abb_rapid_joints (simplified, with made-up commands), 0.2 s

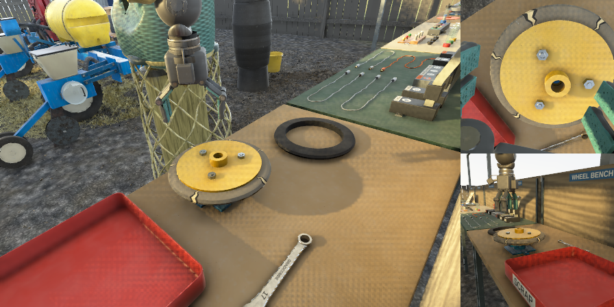R joints 117 35 47 116 -80 -58 93, 647 -134 198, 0 -1 -100, 39 92 -1, 112. Torso joints 800. Base. Camera 1199 -282 462, -77 32 -55, 42 90 -7
MoveAbsJ [116.9,35.3,46.7,116.5,-80.3,-57.9,93.2], v10, fine, tool0;
g_MoveTo 112.0;
Set_torso [800.1];
Set_base [0.0,0.0,0.0];

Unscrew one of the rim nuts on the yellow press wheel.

MoveAbsJ [113.5,34.5,51.0,114.1,-81.1,-60.2,103.8], v150, fine, tool0;
